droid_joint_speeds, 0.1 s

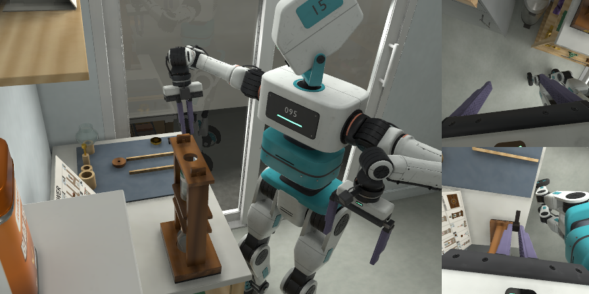R joints 108 86 -83 126 115 -96 -18, 324 -300 301, 7 27 -96, -90 44 6, 17. L joints 141 83 -123 124 -76 101 -139, 329 369 267, 0 0 -100, 0 -100 0, 128. Torso joints 384. Base. Camera 1129 647 1042, -60 -58 -54, -72 69 5

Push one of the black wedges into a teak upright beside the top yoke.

[0.61, -0.77, -0.34, -0.06, 0.14, 0.14, 0.79, 1.00, -0.02, 0.03, -0.02, 0.03, -0.04, -0.03, 0.00, 0.00, 0.016, 0.000, 0.000, 0.00]
